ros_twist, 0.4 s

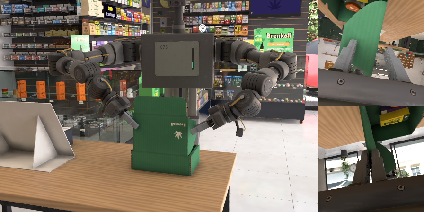R 561 -115 183, 13 73 -67, -99 17 0, 5. L 590 115 179, -17 -85 -50, 98 -19 0, 50. Base. Camera 1814 165 494, -97 -15 -18, -15 99 -1

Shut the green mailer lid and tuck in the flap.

right_twist: {linear: {x: 0.000, y: 0.000, z: 0.000}, angular: {x: 0.00, y: 0.00, z: 0.00}}
right_gripper: {position: 0.000}
left_twist: {linear: {x: -0.002, y: -0.094, z: 0.000}, angular: {x: 0.01, y: -0.01, z: 0.00}}
left_gripper: {position: 0.012}
cmd_vel: {linear: {x: 0.000, y: 0.000}, angular: {z: 0.000}}
